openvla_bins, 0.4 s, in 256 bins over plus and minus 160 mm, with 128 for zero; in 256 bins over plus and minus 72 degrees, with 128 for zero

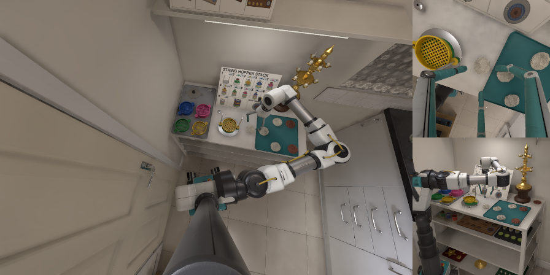R 343 -104 974, 0 33 94, 95 31 -11, 80, tips 0 -46 199, 40 23 199, -41 23 199. Base. Camera 1015, -1 -33 -94

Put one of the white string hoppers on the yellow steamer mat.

129 144 173 128 128 128 117 128 128 128 128 128 128 128 128 128 128 128 128
